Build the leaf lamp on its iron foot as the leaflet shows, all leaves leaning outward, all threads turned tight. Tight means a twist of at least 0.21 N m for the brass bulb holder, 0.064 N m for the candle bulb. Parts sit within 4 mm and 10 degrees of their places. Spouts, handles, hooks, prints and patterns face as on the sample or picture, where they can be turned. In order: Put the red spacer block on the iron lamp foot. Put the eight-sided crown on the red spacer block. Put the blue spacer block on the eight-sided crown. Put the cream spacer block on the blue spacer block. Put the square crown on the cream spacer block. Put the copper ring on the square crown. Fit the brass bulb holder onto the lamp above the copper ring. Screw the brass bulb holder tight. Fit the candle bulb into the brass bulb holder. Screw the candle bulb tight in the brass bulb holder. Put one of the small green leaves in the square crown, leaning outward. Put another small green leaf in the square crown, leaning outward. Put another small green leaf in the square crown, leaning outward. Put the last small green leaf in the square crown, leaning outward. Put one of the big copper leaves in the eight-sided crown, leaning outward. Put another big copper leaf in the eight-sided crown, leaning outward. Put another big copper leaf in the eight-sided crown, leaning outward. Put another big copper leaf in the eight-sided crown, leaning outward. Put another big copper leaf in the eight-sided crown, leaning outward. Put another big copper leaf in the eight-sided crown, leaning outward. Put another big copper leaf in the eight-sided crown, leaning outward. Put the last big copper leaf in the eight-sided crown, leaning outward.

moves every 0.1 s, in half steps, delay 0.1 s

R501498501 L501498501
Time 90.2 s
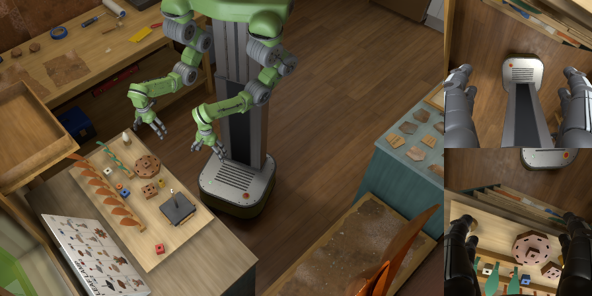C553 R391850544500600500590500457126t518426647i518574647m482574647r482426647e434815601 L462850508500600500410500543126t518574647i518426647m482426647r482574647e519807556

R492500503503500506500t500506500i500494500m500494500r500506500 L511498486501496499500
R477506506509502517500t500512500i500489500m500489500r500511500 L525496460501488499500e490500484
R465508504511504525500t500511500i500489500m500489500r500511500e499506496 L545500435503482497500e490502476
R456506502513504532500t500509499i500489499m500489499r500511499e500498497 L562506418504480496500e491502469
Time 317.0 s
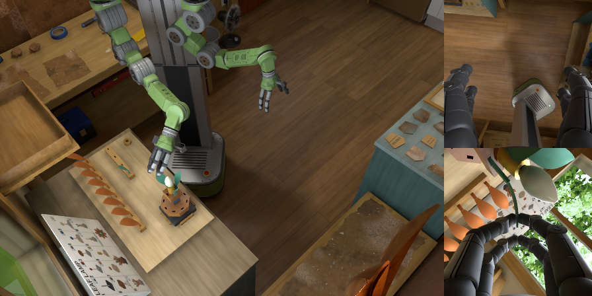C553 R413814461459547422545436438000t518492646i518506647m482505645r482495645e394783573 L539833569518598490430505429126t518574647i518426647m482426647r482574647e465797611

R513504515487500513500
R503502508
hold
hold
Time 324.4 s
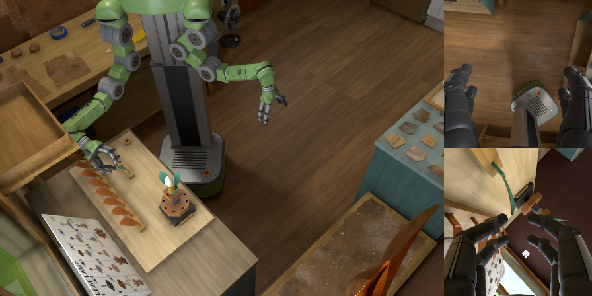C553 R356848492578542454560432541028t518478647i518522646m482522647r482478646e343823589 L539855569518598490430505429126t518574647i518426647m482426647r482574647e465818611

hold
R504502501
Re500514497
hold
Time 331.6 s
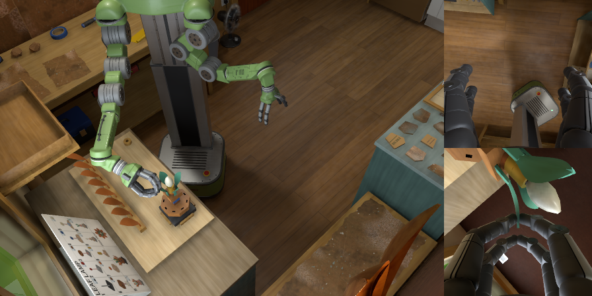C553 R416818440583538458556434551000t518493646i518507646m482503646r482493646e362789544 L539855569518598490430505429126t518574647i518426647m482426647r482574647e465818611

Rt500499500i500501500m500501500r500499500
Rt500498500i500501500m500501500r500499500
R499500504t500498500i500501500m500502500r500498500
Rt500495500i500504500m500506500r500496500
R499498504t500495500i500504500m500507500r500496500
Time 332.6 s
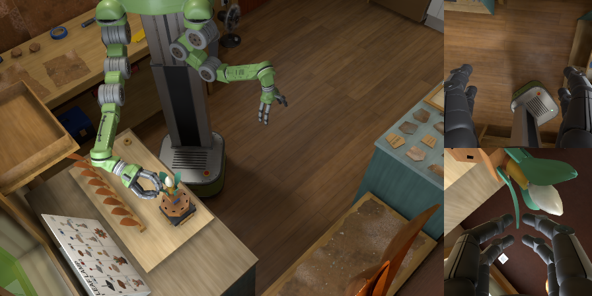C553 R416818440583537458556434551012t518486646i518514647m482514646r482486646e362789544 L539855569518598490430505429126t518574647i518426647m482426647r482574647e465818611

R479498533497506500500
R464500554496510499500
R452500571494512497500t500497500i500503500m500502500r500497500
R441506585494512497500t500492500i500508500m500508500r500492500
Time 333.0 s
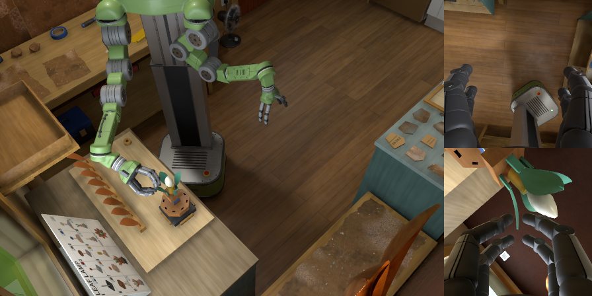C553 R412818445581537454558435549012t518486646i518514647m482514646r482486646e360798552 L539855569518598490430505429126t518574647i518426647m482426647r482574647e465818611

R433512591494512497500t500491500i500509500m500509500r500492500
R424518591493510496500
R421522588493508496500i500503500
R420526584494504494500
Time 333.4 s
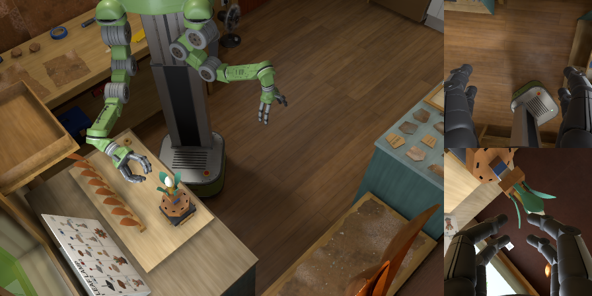C553 R398820463576534445562437547029t518477646i518522647m482522646r482479646e356813573 L539855569518598490430505429126t518574647i518426647m482426647r482574647e465818611

R417528581496504496500
R413530577497502494500
R411528575497502494500
R408528573496500496500
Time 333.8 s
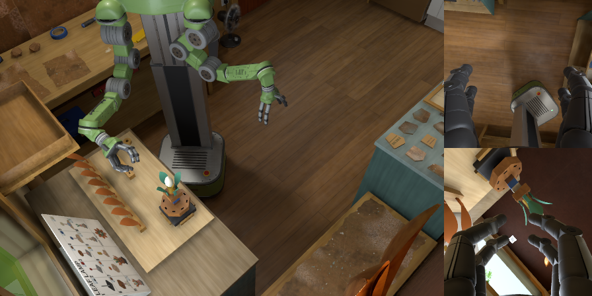C553 R382826479575530441562436546030t518477646i518523647m482523646r482478646e352822590 L539855569518598490430505429126t518574647i518426647m482426647r482574647e465818611

R407528571496500496500
R406526570
R404526568499498496500
R401522566
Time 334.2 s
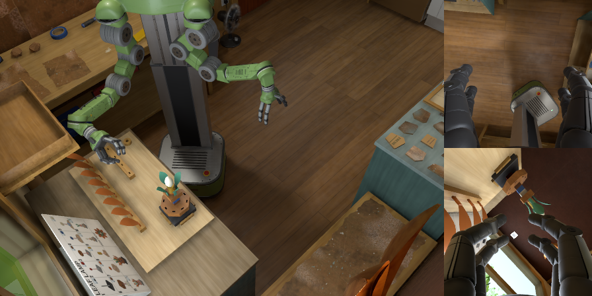C553 R363831494575526439561436547030t518477646i518523647m482523646r482478646e349826600 L539855569518598490430505429126t518574647i518426647m482426647r482574647e465818611

R400522564
R398518563499498499500
R397516561500496497500
R394512559501496499500
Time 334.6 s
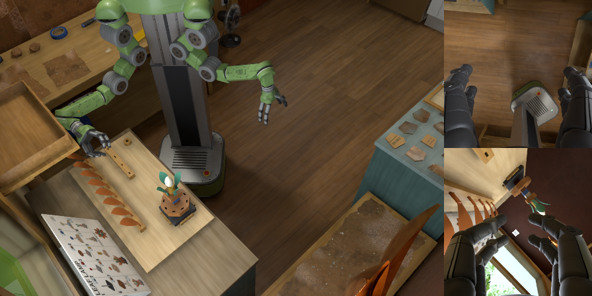C553 R343835506576525440559435548030t518477646i518523647m482523646r482478646e344827604 L539855569518598490430505429126t518574647i518426647m482426647r482574647e465818611

R394510556501496501500
R391510550503496503500
R390512546504494504500
R387516535506494506500
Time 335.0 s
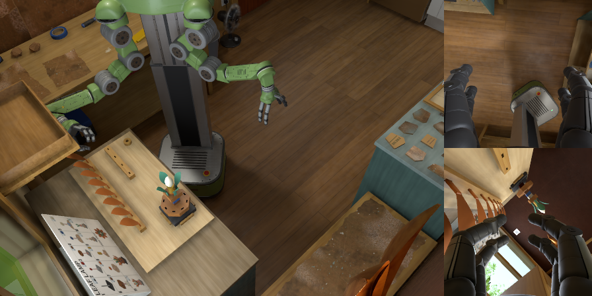C553 R322838518577525442558434548030t518477646i518523647m482523646r482478646e334824602 L539855569518598490430505429126t518574647i518426647m482426647r482574647e465818611

R387522520507494507500
R395532498511494508500
R412540475513492510500
R460538458510492510500
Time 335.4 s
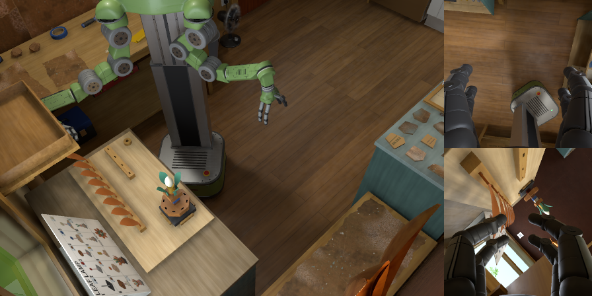C553 R300843522579531447558434548030t518477646i518523647m482523646r482478646e315816595 L539855569518598490430505429126t518574647i518426647m482426647r482574647e465818611

R511528449507496510500
R544518456504498507500
R551508469
R537502483
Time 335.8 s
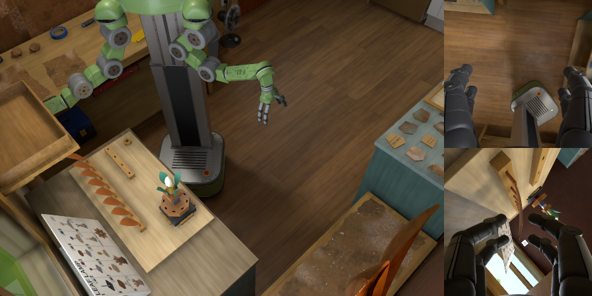C553 R298850513579538452559434547030t518477646i518523647m482523646r482478646e310814587 L539855569518598490430506429126t518574647i518426647m482426647r482574647e465818611

hold
hold
R499500501
hold
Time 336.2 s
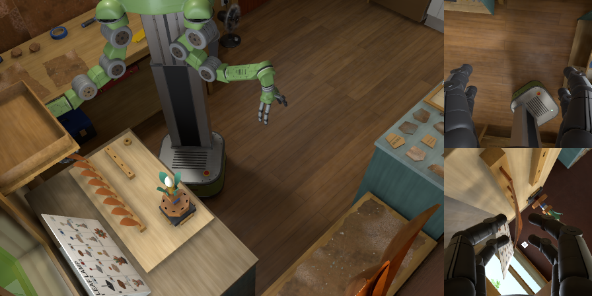C553 R302850510579539452560435547030t518477646i518523647m482523646r482478646e313816587 L539855569518598490430505429126t518574647i518426647m482426647r482574647e465818611

hold
hold
R506498500
hold
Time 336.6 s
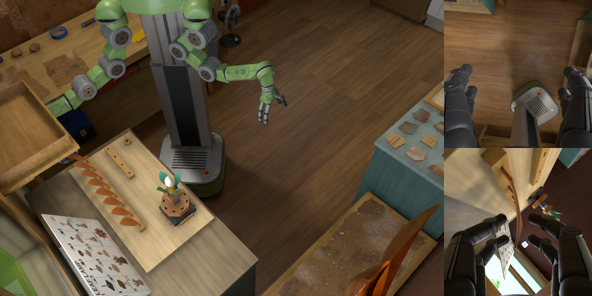C553 R302851510579539452560435547030t518477646i518523647m482523646r482478646e313816587 L539855569518598490430506429126t518574647i518426647m482426647r482574647e465818611

hold
hold
R509506508t500503500i500496500m500497500r500503500
R513512513t500504500i500495500m500496500r500504500
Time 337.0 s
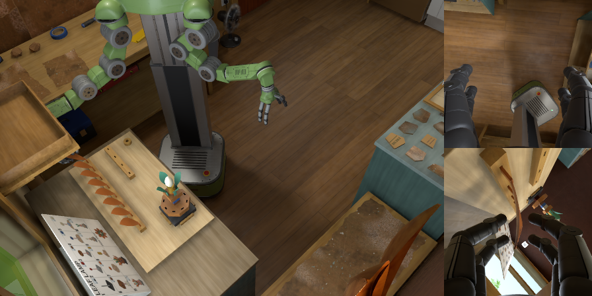C553 R303851510579539452560435547030t518477646i518523647m482523646r482478646e313816587 L539855569518598490430506429126t518574647i518426647m482426647r482574647e465818611

R511512511i500495500r500504500
Rt500504500i500495500m500496500r500504500
Rt500504500i500495500m500496500r500504500
R501498501i500495500m500496500r500504500
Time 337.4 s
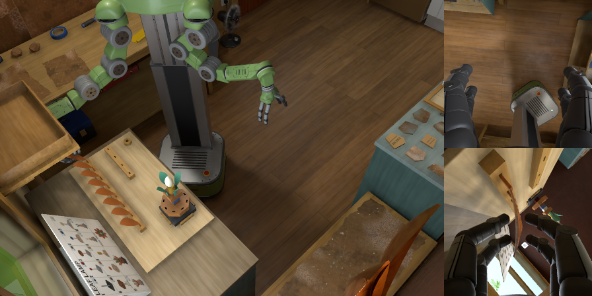C553 R304853511579539452560435547019t518482646i518517647m482519646r482482646e315818588 L539855569518598490430505429126t518574647i518426647m482426647r482574647e465818611

Rt500504501i500495500m500496501r500504501
Rt500504501i500495500m500496501r500504501
Rt500504500i500495500m500495500r500505500
Rt500506500i500495500m500494500r500506500
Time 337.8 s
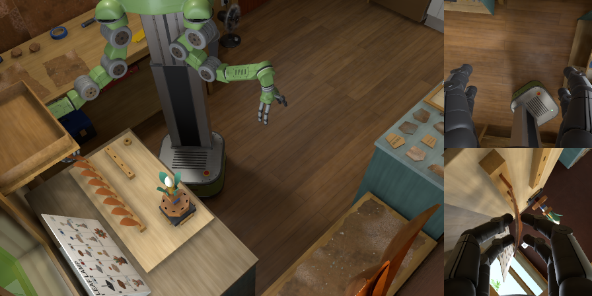C553 R304853511579539452560435547009t518487647i518511647m482514647r482487647e315818588 L539855569518598490430506429126t518574647i518426647m482426647r482574647e465818611

Rt500506500i500495500m500494500r500506500
Rt500505500i500495500m500494500r500506500
Rt500500499i500499499m500494499r500502499
Rt500508496i500486493m500488494r500513494
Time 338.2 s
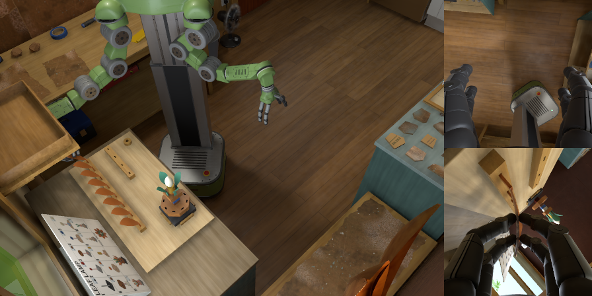C553 R304853511579538452560435547002t518491647i518509648m482509648r482491648e315818588 L539855569518598490430505429126t518574647i518426647m482426647r482574647e465818611

Rt500517491i500475486m500477487r500524486
R501496501t500524487i500468480m500470481r500533479
R501484501
R500470500t500522488
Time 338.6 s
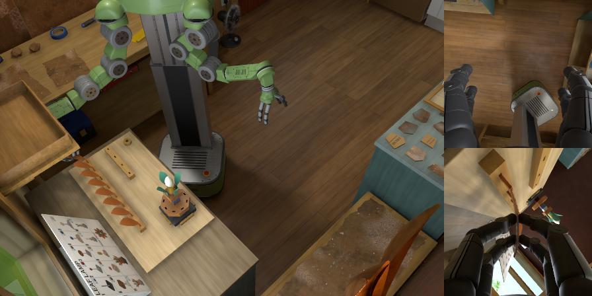C553 R304852511579539452560435546000t518493646i518507646m482507646r482492646e315818588 L539855569518598490430505429126t518574647i518426647m482426647r482574647e465818611

R500466500t500521488
R501472501500502500500
R508480503499504499500
R517484503497508497500
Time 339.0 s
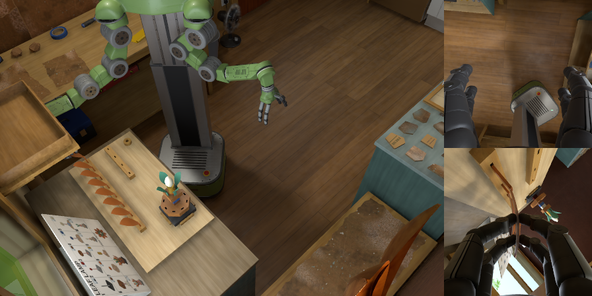C553 R304847511578539452560435546000t518493646i518507646m482507646r482493646e315816588 L539855569518598490430506429126t518574647i518426647m482426647r482574647e465818611

R535486498496514496500
R552482490494520497500
R576478477492526497500
R595472464490528496500
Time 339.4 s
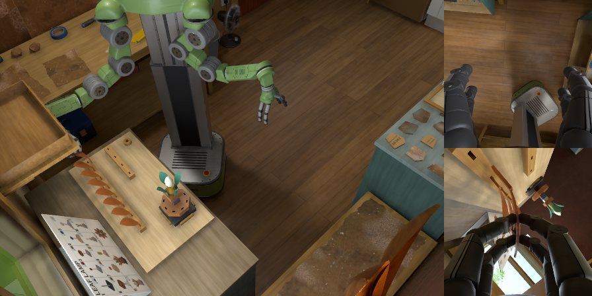C553 R312844509573536442564435541000t518493646i518507646m482507646r482493646e324822594 L539855569518598490430506429126t518574647i518426647m482426647r482574647e465818611

R602476451491530494500
R597480442493530496500
R593488434493530499500
R590490429493530499500
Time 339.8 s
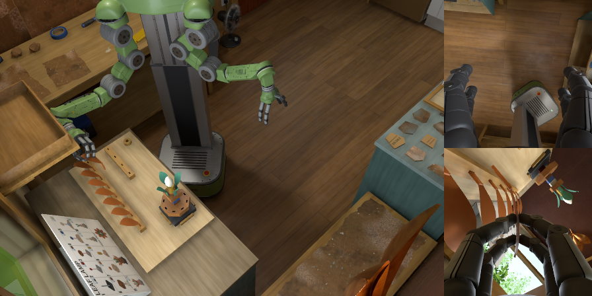C553 R331839498560531426570435530000t518493646i518507646m482507646r482493646e341830602 L539855569518598490430506429126t518574647i518426647m482426647r482574647e465818611

R590492429494530500500
R590492429496530499500
R594492433494532500500
R597492439496536501500
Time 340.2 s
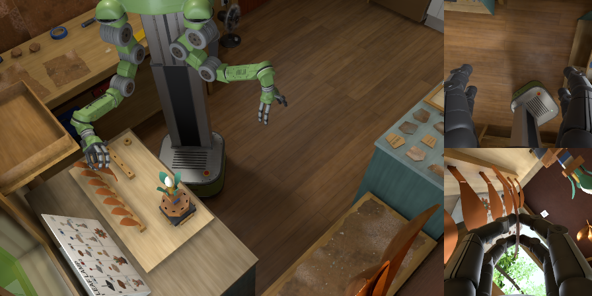C553 R349837482543528414575436517000t518493646i518507646m482507646r482493646e352834606 L539855569518598490430506429126t518574647i518426647m482426647r482574647e465818611

R600492450494536503500
R599490463493536501500
R593492477493534501500
R585490488494532503500
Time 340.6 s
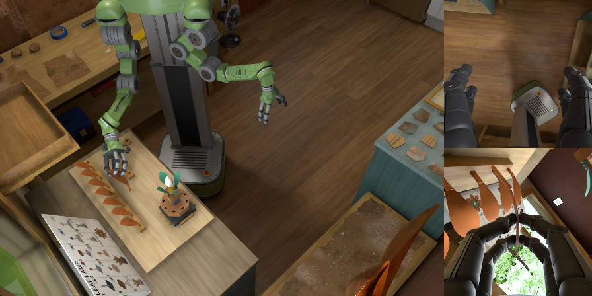C553 R369836473520525405578437500000t518493646i518507646m482507646r482493646e359834608 L539855569518598490430506429126t518574647i518426647m482426647r482574647e465818611

R583490493496530501500
R588490497494532503500
R593488502493538501500
R593484505493542501500
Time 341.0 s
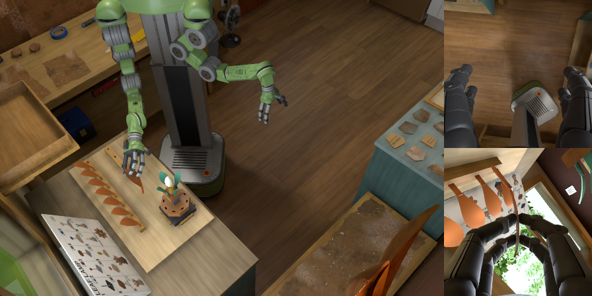C553 R386834471498522403578439485000t518493646i518507646m482507646r482493646e364832606 L539855569518598490430505429126t518574647i518426647m482426647r482574647e465818611

R592484507492542500500
R592490507493540501500
R589496507493540501500
R581500507494538500500
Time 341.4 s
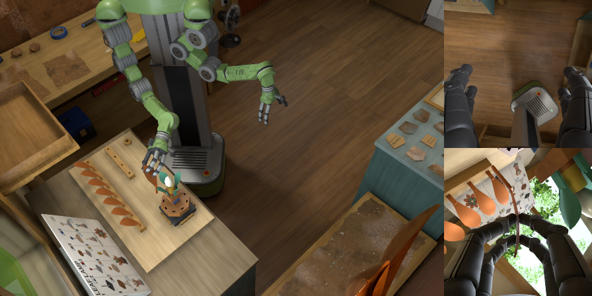C553 R405832472470517406571439466000t518493646i518507646m482507646r482493646e378832595 L539855569518598490430506429126t518574647i518426647m482426647r482574647e465818611

R567504507494536500500
R544504504497528500500
R524502504497520500500
R508502503499510499500
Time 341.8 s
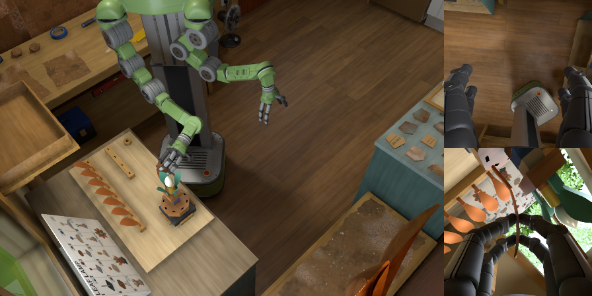C553 R417833473449513415562438453000t518493646i518507646m482507646r482493646e395824584 L540855569518598490430505429126t518574647i518426647m482426647r482574647e465818611

hold
hold
hold
hold
